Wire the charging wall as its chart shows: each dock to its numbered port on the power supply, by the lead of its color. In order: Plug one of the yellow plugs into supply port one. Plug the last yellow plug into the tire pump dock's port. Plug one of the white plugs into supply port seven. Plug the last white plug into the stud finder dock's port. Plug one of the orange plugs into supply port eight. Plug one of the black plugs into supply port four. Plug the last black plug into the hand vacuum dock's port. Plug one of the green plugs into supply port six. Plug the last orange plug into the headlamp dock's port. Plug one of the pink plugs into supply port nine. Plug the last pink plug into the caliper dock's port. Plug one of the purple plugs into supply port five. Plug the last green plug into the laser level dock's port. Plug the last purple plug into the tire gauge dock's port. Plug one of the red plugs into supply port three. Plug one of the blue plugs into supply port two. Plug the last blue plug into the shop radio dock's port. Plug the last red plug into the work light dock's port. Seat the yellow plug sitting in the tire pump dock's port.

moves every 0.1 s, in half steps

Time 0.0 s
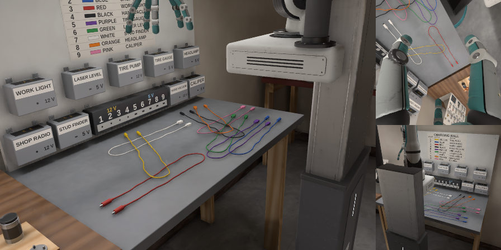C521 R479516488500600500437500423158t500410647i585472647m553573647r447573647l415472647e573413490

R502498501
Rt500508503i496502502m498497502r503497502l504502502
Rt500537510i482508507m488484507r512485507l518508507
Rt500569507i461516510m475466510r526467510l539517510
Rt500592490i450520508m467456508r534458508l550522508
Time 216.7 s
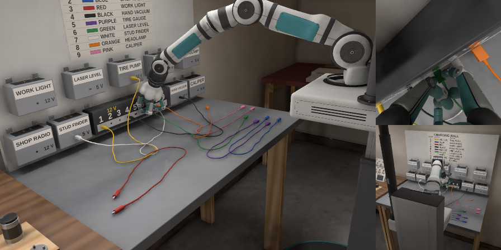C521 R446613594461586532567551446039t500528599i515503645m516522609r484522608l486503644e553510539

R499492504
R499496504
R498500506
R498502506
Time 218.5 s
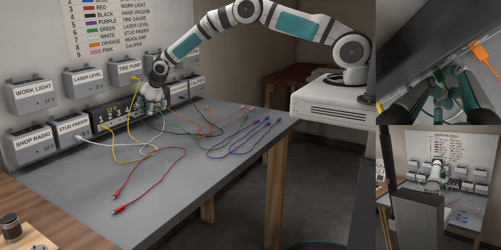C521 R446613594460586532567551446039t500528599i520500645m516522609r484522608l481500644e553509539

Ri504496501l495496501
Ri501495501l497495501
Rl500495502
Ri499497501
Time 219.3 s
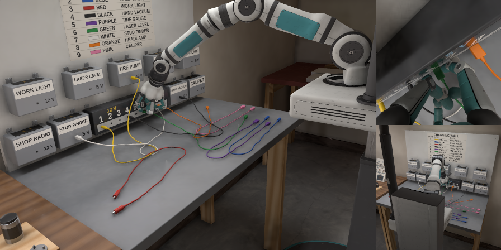C521 R448611593460586533567551446039t500528599i522493646m516522609r484522608l479493646e554507539

R539458471
R551462460
R558464454
R558468454
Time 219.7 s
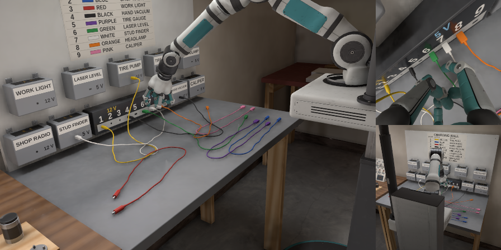C521 R457603585460586533567552446039t500528600i522493646m516522609r484522608l479493646e561492534

R548474463
R534482475
R520490485
R511494493
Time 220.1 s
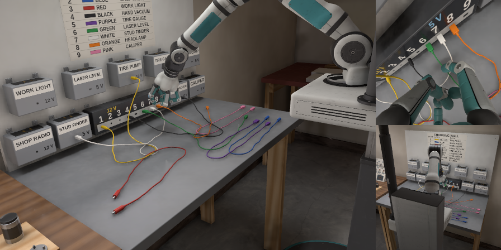C521 R465599579460586533567552446039t500528599i522493646m516522609r484522608l479493646e566484531

hold
hold
hold
R530498499499504497500
R560498497497510495500
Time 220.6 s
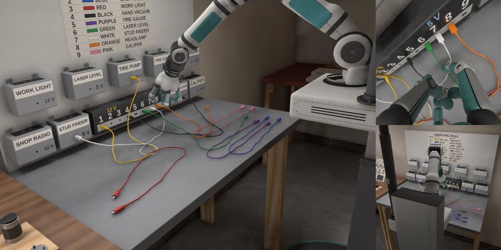C521 R465599579461586533567551446039t500528600i522493646m516522609r484522608l479493646e567483530

R584498501496516492500
R599500506495520490500
R604502516497524491500
R604504529499528491500
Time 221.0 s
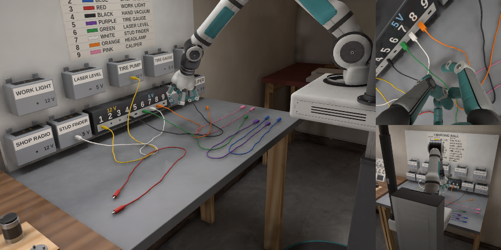C521 R488600580472589535561545434039t500528599i522493646m516522609r484522608l479493646e576475529

R595504549498530493500
R583504566500532494500
R573504579503534497500
R561506588504534499500
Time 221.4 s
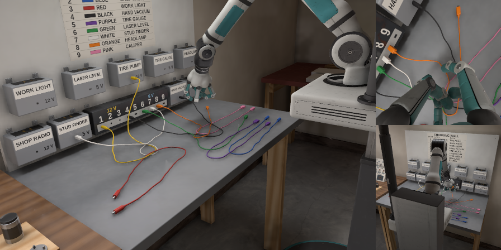C521 R506601594484590541545543422039t500528600i522493646m516522609r484522608l479493646e580473534

R551506595506534502500
R540504600507534504500
R533504602509532505500
R527506602510530508500
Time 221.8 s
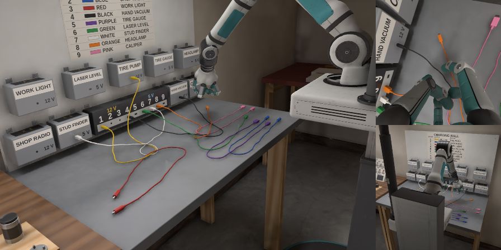C521 R516603616493588547522548415039t500528599i522493646m516522609r484522608l479493646e580478543

R522516598510528508500
R519530589511524506500
R514552559507516504500
R508568528505508504500
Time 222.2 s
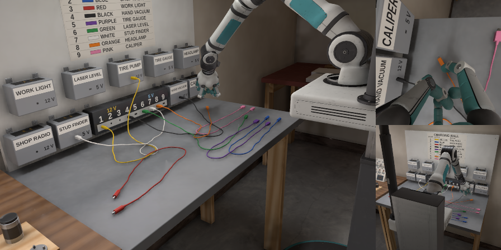C521 R520610635498585553505553415039t500528600i522493646m516522609r484522608l479493646e577487553

R503562509
R500544500
R501524498
R501510498
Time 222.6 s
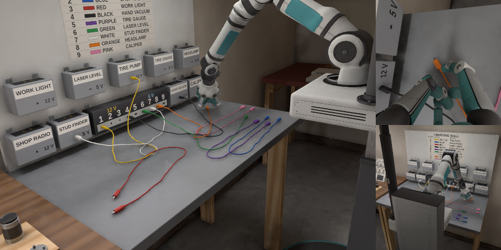C521 R520620636498584554503554416039t500528600i522493646m516522609r484522608l479493646e573493556

R503504499
hold
hold
hold
Ri498500500l502500500
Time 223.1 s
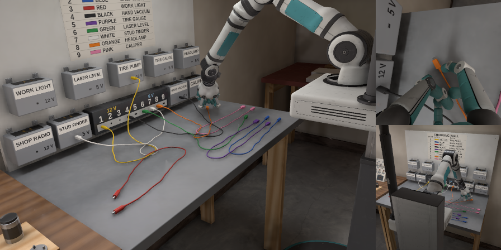C521 R520622636498584554503555416039t500528600i522493646m516522609r484522608l479493646e573494556

hold
Ri498500500
hold
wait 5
R501508511500504500500
